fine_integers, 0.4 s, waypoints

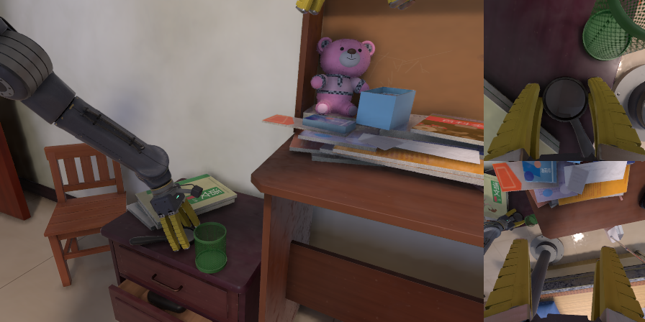R 651 -187 579, 0 0 -100, 3 -100 0, 110. L 570 179 12, 23 -28 -93, -77 -64 0, 80. Camera 218 -428 538, 63 68 -39, 74 -68 1
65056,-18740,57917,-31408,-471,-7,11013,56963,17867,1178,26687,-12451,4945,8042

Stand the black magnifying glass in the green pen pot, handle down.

65057,-18718,57920,-31411,-474,-7,11020,57848,15476,12643,25585,-12153,8396,6629
